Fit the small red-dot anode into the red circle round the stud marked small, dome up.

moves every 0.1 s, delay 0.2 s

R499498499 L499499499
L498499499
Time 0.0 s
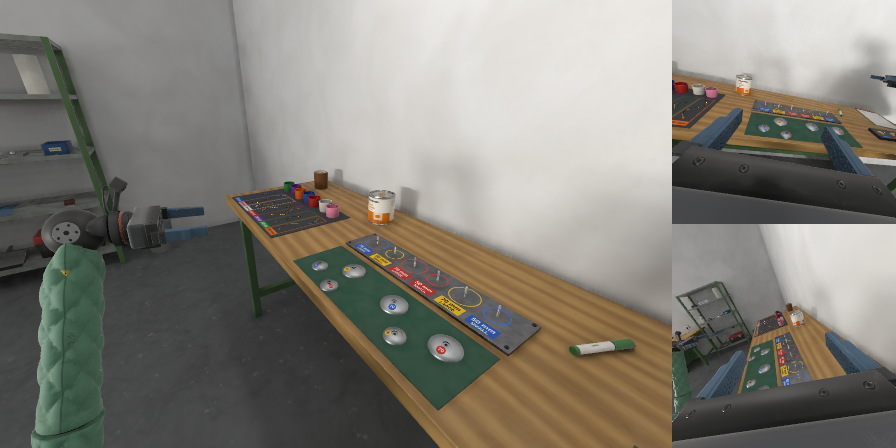C524 R624536330457507590590510542110e684607186 L430558389589507544545500410110e384663304

L502498500
L508497502499501500500
R499499499 L512495504499501501500
L517493505498501502500
L522492505497501502500
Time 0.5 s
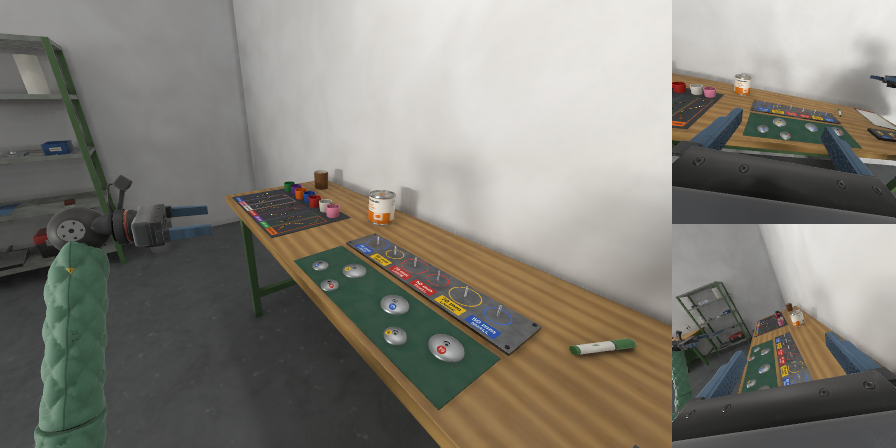C524 R624536330457507590590510542110e684607186 L432557390590508544544500410110e384663305

L527491506497501502500e496487515
L531491506497501503500e495485517
L535490506496502503500e495482520
L539491506496502504500e496480522
L541492506496501505500e495478523
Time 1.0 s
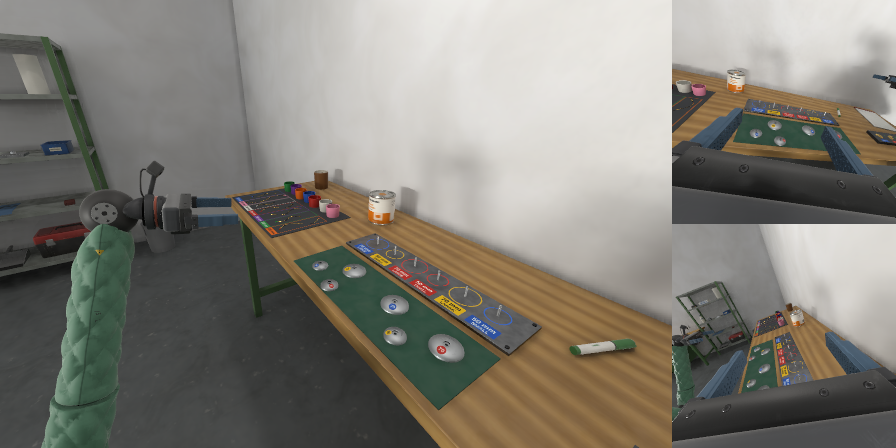C524 R624536329457507590590510542110e684607186 L449553394590515540541496409110e382654314

L543493505496500505500e494476523
L545495504495500506500e493473524
R499498499 L545497503495499506500e493471524
L545500503495498506500e493470523
L544504502495498507500e492468522
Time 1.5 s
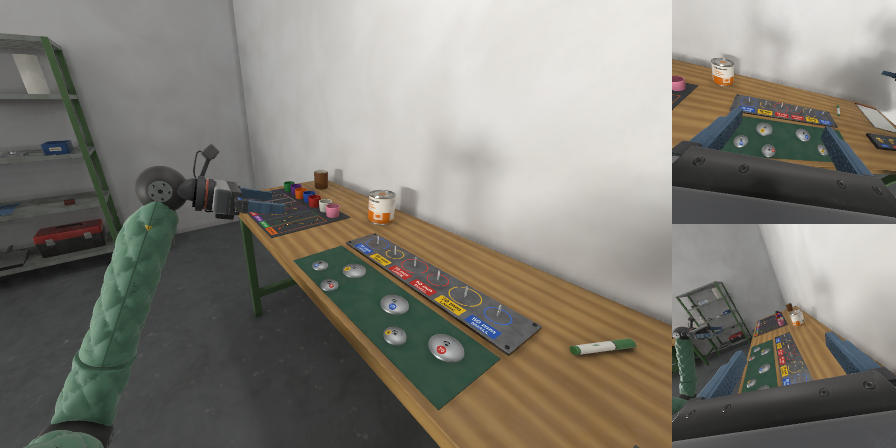C524 R624536329457507590590510542110e683607185 L473550397588528538542493409110e378640327

L541507501496497507500e491466520
L538511500496497507500e490466518
L535515501496496507500e490465517
L531518502496495508500e490464516
L527520502496494507500e490465514
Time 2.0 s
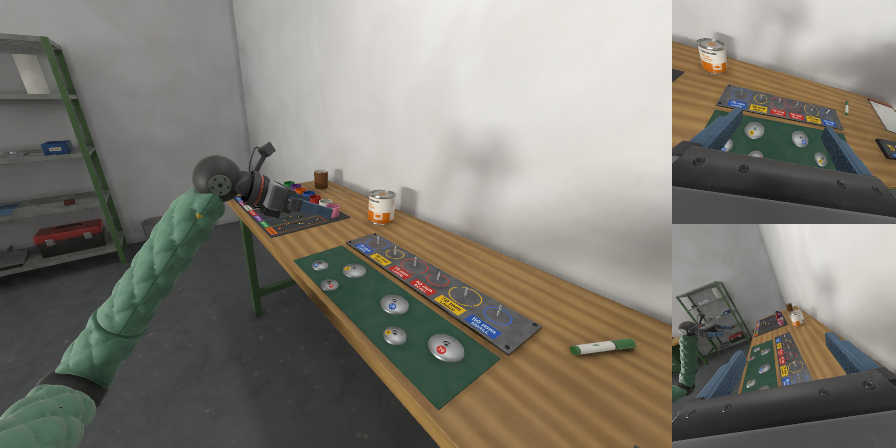C524 R624536329457507590590510542110e683607185 L495556398581543540548491413110e372622337

L521522502497493507500e489465511
L515525503497493507500e490467509
L511526504497493506500e489467507
L506528505498493506500e488468505
L502528505498493506500e489468504
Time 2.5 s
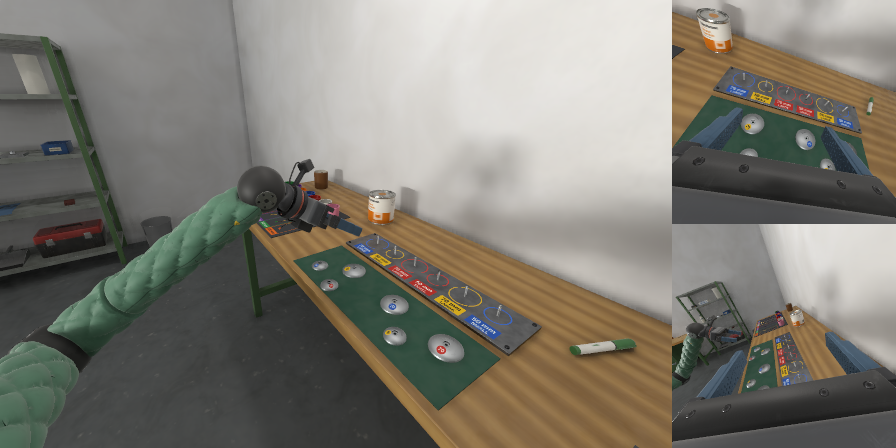C524 R624536329457507590590510542110e683607185 L506569400569555546559493420110e366603342

L498527506498493505500e489471502
L495526506498493504500e491474501
L492525506499493504500e491477500
L489523506499493504500e491479499
L488522505499493503500e491480498
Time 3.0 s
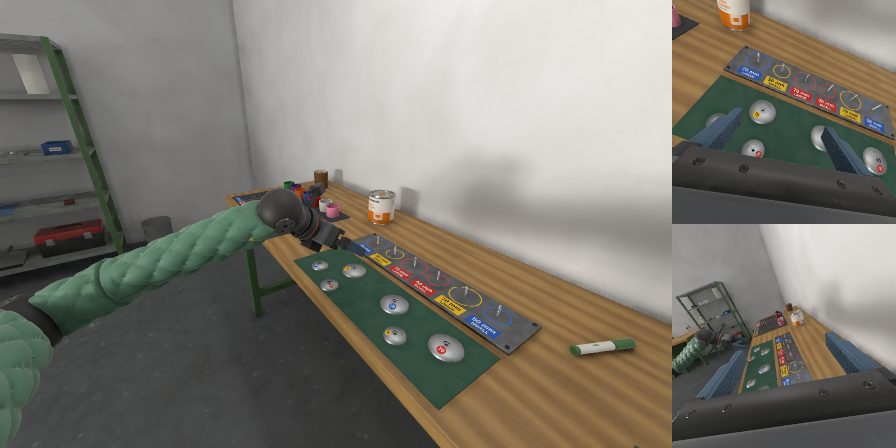C524 R624536329457507590590510542110e683607185 L506584404557563553570497429110e359588343

L487520505499494503500e493483498
L488517504499495502500e494486498
L489514504499496502500e496488499
L489512503500496502500e497491499
L491509502500497501500e497492499
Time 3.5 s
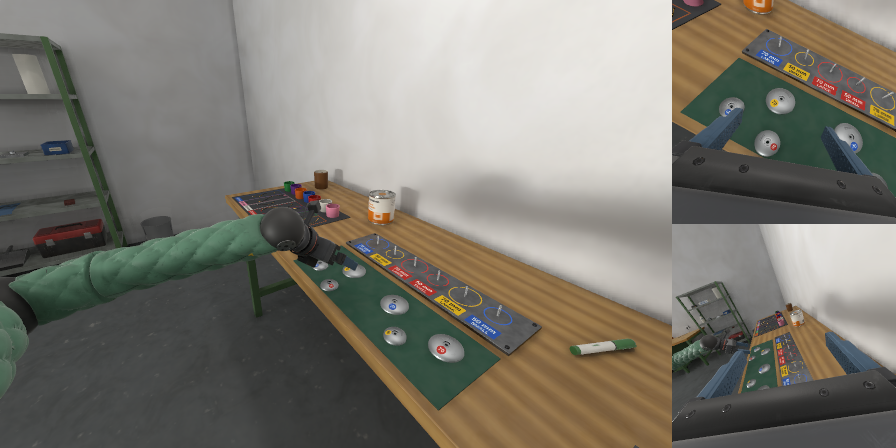C524 R624536329457507590590510542110e683607185 L501594407549566557577499436110e355580341

L493507501500498501500e497495499
L495503500e499496500
L497501500500499500500
hold
hold
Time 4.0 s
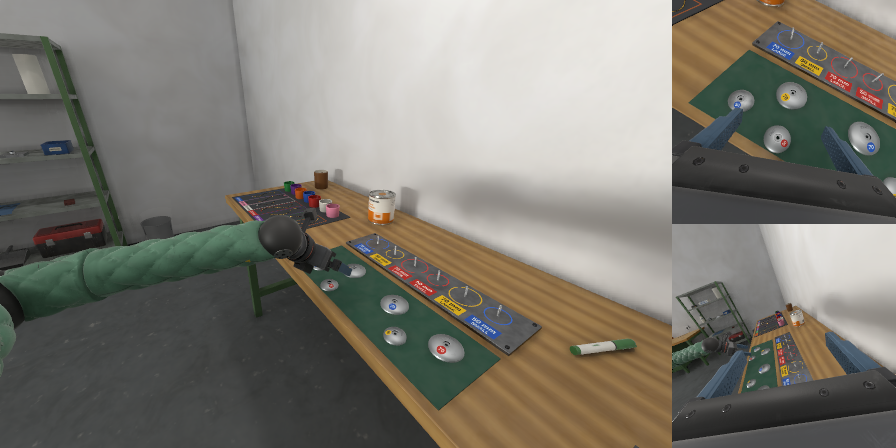C524 R624536329457507590590510542110e683607185 L497598408545567559579500439110e353576340

hold
hold
hold
L498498498
L498497498
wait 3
L499505499500500500465
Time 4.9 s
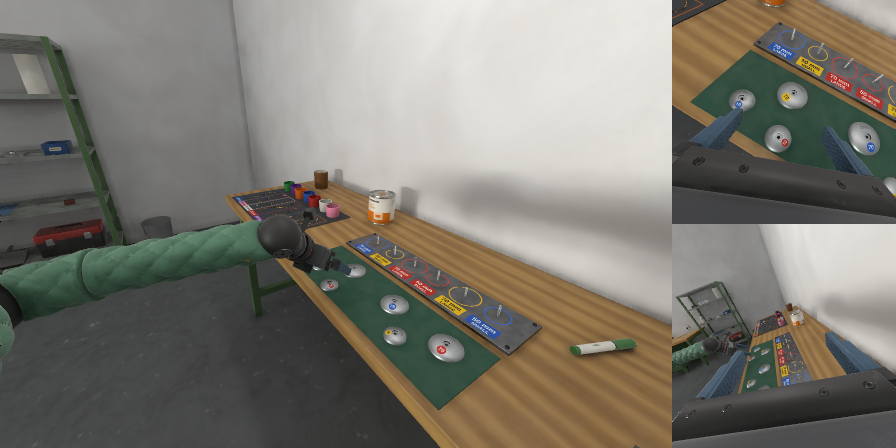C524 R624536329457507590590510542110e683607185 L497598408545567559580500439110e352576340

L499511499500500500460
L499516499500500500460
L499517499500500500465
L499518499
L499518499
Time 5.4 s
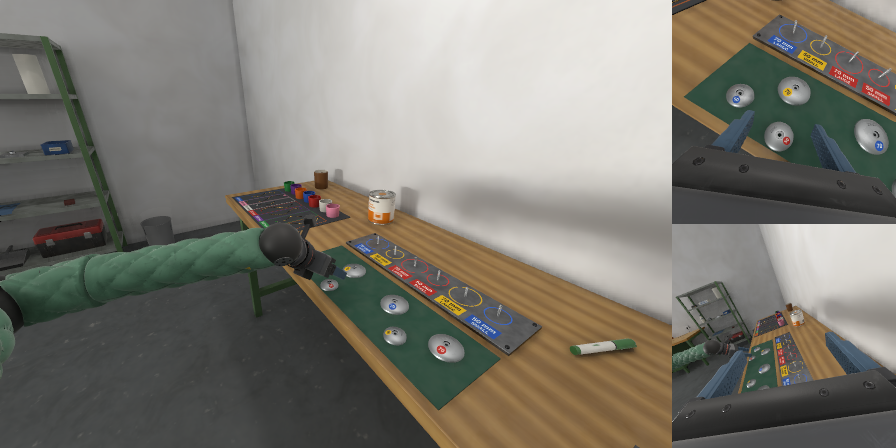C524 R624536329457507590590510542110e683607185 L497605408545567559580500439066e352579339

L499514499
L499510499
L499506499
L499504499
hold
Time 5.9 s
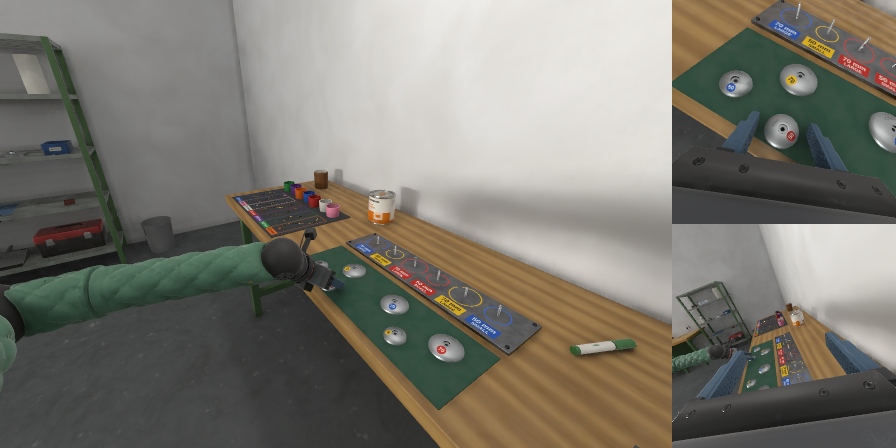C524 R624536329457507590590510542110e683607185 L497612408545567559580500439066e352582338

hold
L499499500500500500460
L499499500500500500460
L499499499500500500460
L499499499500500500490e502499502
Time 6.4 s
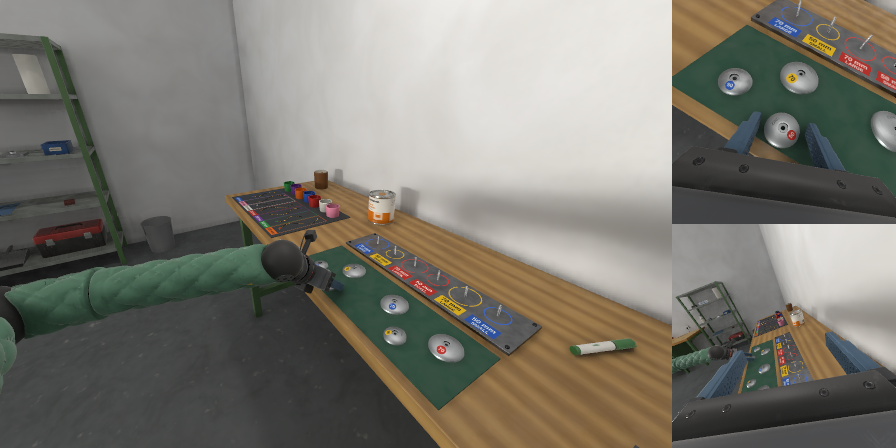C524 R624536329457507590590510542110e683607185 L497612408545567559580500439052e352583338

L499498499500500500490e501497502
L500493499500501500490
L504486500
L514479500500501500500
L524477501500502500500
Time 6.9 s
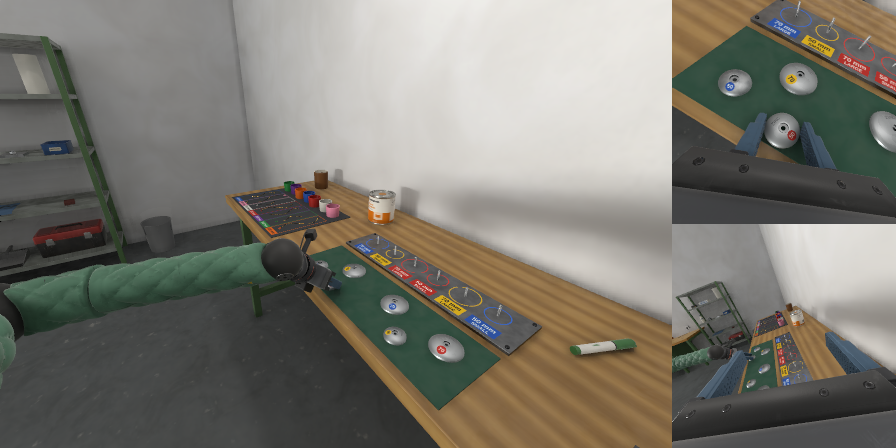C524 R624536329457507590590510542110e683607185 L498610408545567559579500439048e353581339

L537478502500503500500e533496527
L545483502500503500500e540498530
L551486502501503499500e546500531
L553489502501503499500e549502530
L552493502500503500500e547503527
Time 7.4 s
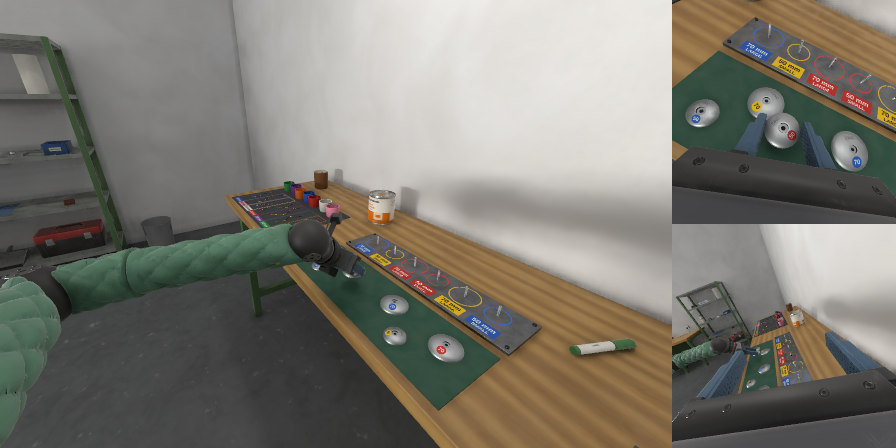C524 R624536329457507590590510542110e683607185 L519601409548567556576500435048e370579352

L552494502500504500500e550503525
L552496502501504500500e549504522
L552499502501503499500e551504520
R498498499 L553500502500503499500
L550502502500503499500
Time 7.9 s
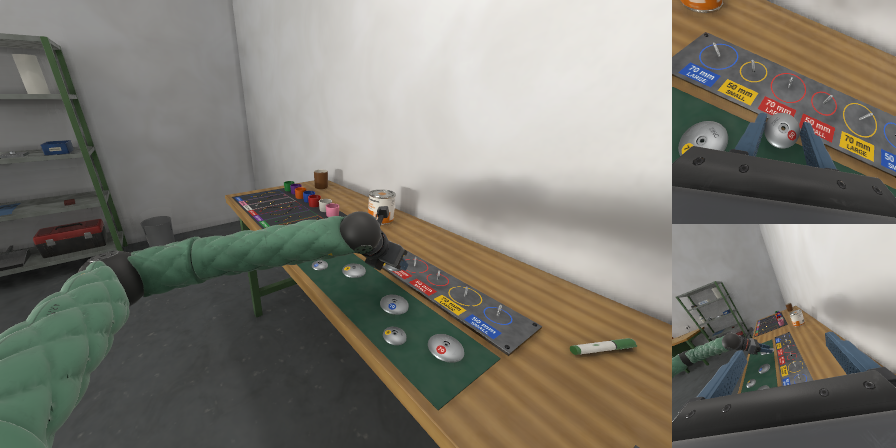C524 R624536329457507590590510542110e683607185 L547599410551567553572500430048e395579365

L544502502500503500500
L534503502501502500500
L524502501501502499500e526502505
L517502500
L510499500
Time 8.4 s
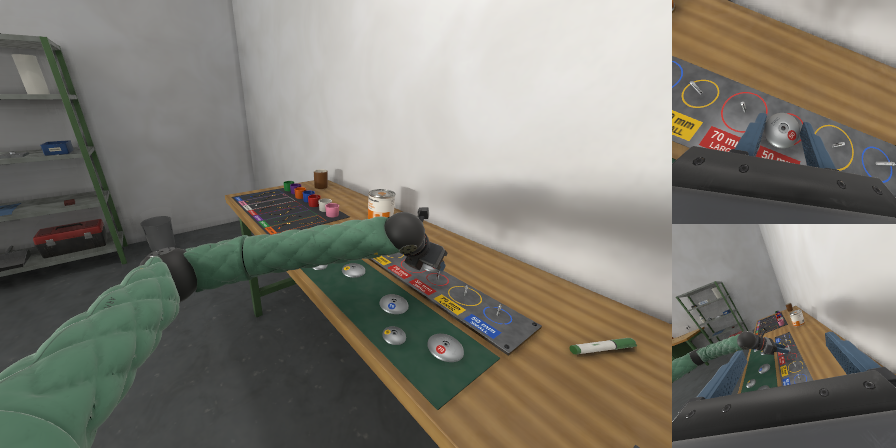C524 R623536329457507590590510542110e683606185 L568601411554567551569500427048e412581370

L506499499
L502498499500500500500
hold
hold
hold
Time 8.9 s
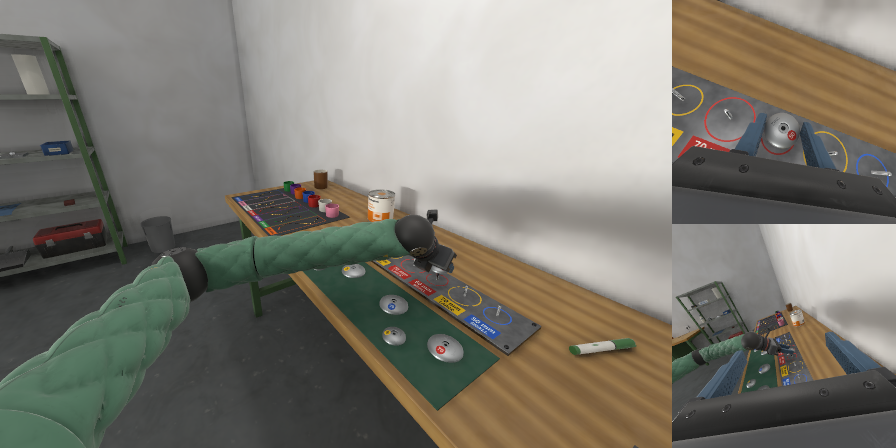C524 R623536329457507590590510542110e683606185 L572602412554567551568500427048e418582371

L498500499
L498502499
L498502499
L498502499
L499502499
L499503499
L499504499
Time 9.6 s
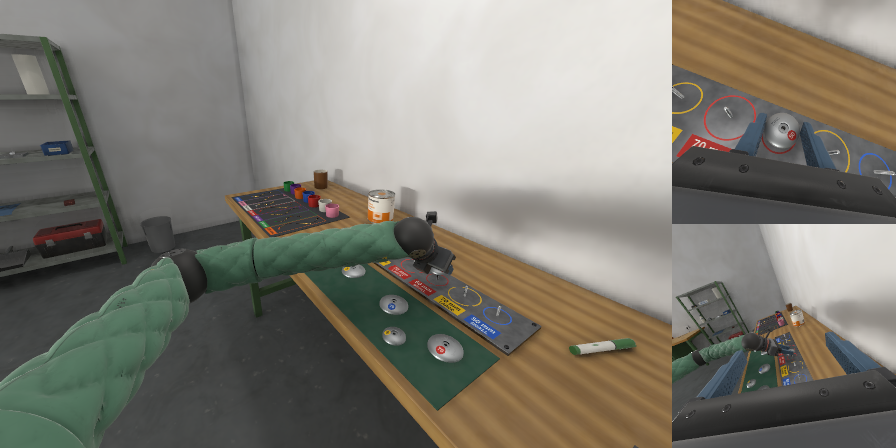C524 R623536329457507590590510542110e683606185 L572604412554567551568500427048e417583370

L499504499
L499504499
L499504499
L499504499
L499503499
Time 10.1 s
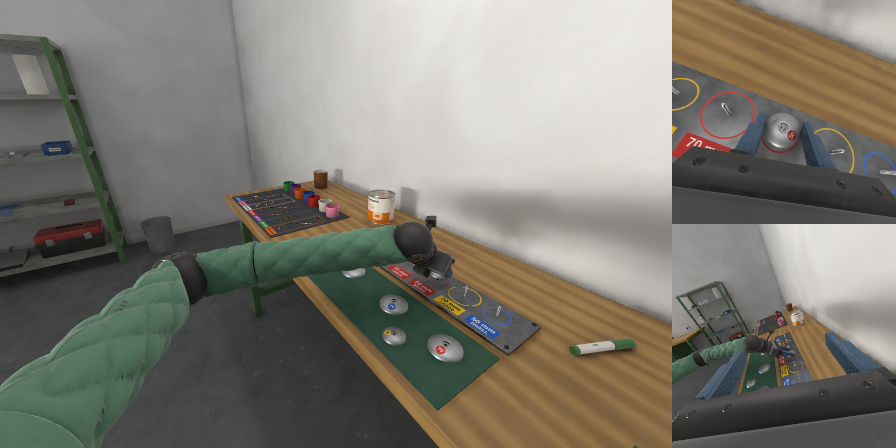C524 R623536329457507590590510542110e683606185 L572607411554567551568500427048e417585370

L499503499
L499504499
L499504499
L499504499
L499503499
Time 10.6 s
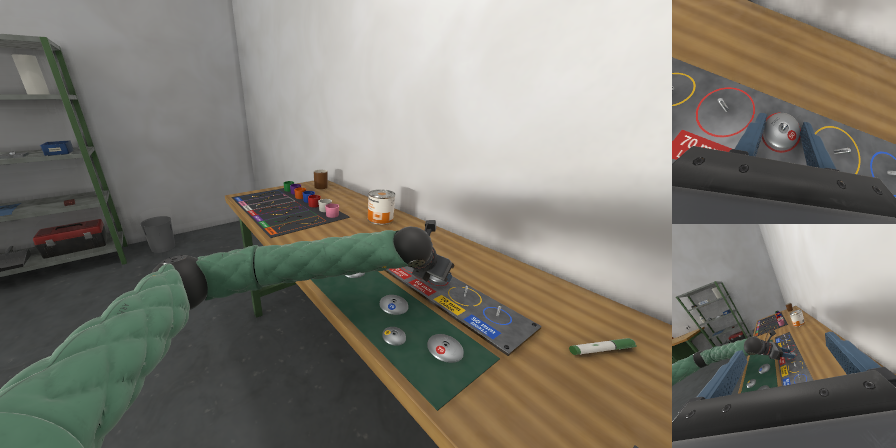C524 R623536329457507590590510542110e683606185 L572610412554567551568500427048e417587369

L499501499
L499500499
hold
hold
L499498499
hold
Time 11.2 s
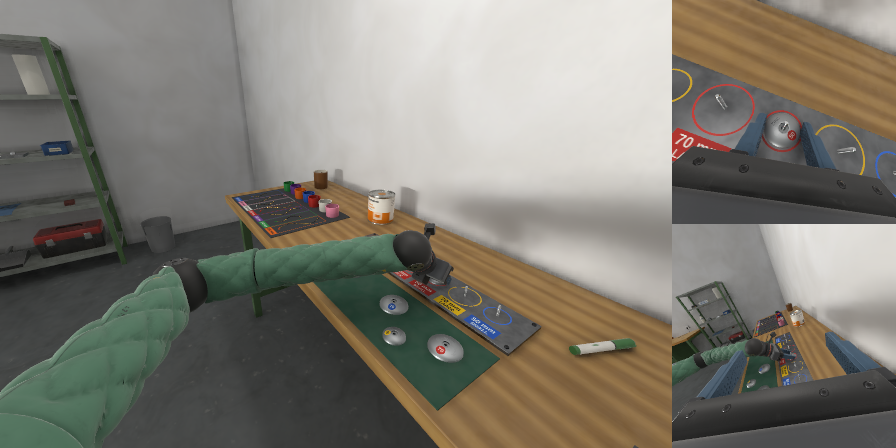C524 R623536329457507590590510542110e683606185 L572611412555567551568500427048e417587369

hold
hold
L499498499500500500516
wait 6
L499499500
L499496500500500500524
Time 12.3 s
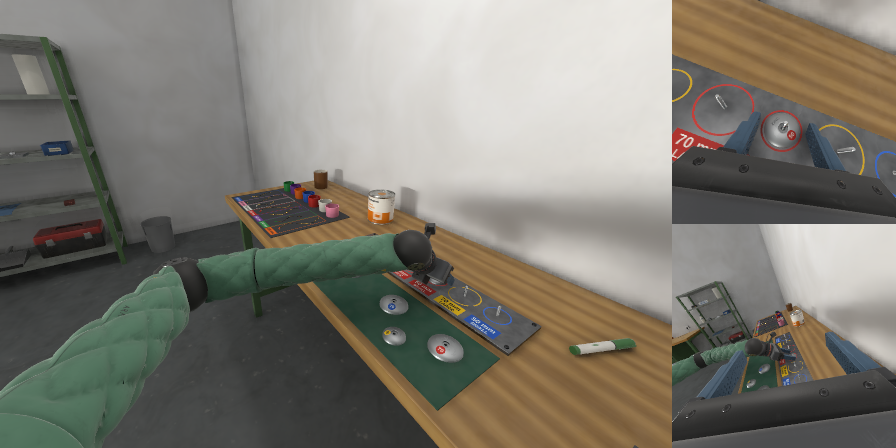C524 R623536329457507590590510542110e683606185 L572611411554567551568500427064e417587369

L498488499
L496477496500500500525
L491465492
L485457487e491479502
L480458482e487478501
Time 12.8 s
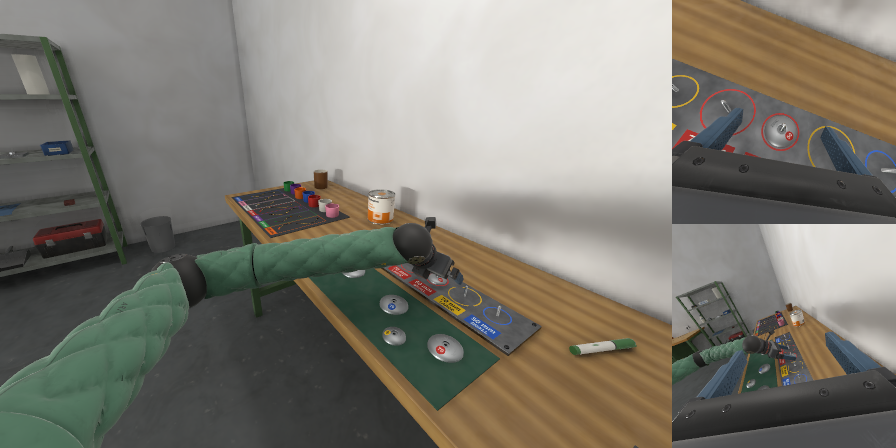C524 R623536329457507590590510542110e683606185 L570603410554567551568500427110e416583370

L479465481
L482476484
L487483488
L493492493
hold
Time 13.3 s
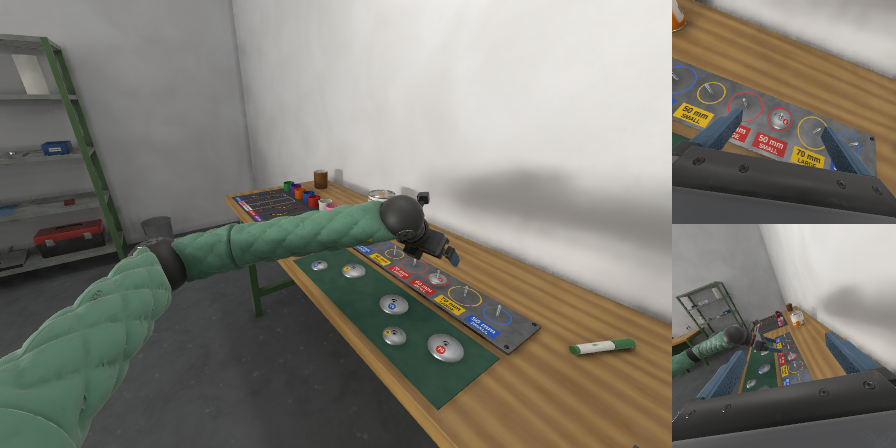C524 R623536329457507590590510542110e683606185 L562587402554567551568500427110e409575370

hold
hold
hold
hold
hold
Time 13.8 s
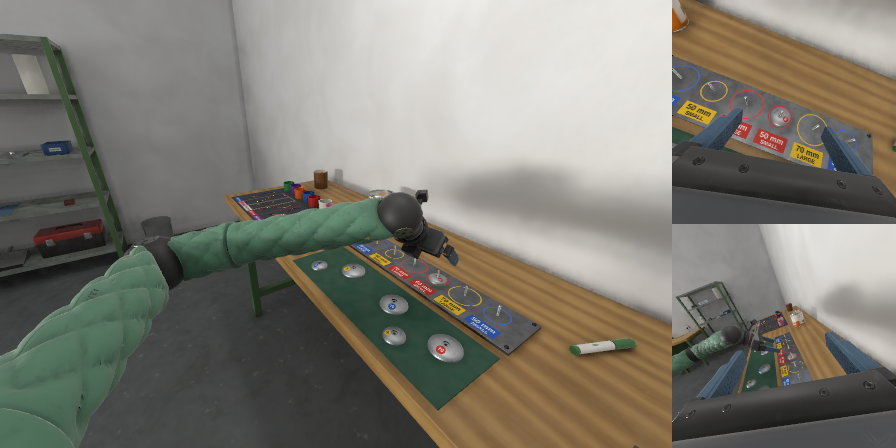C524 R623536329457507590590510542110e683606185 L561586401554567551568500427110e408575369

hold
hold
hold
hold
hold
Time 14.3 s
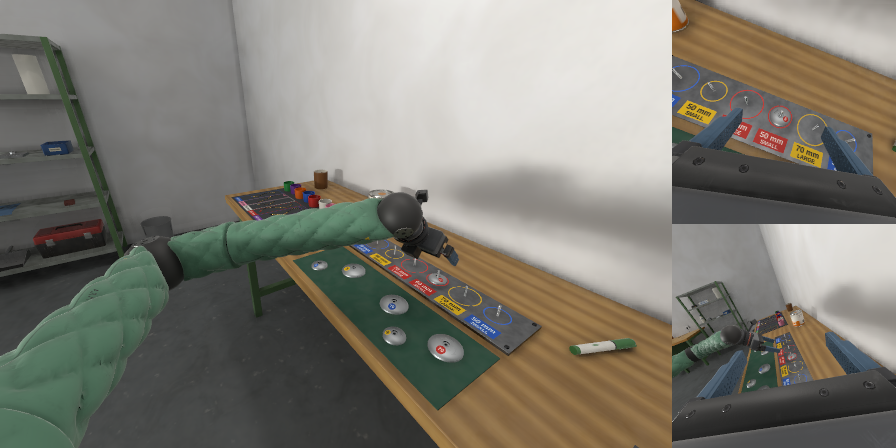C524 R623536329457507590590510542110e683606185 L561586401554567551568500427110e408575370

done
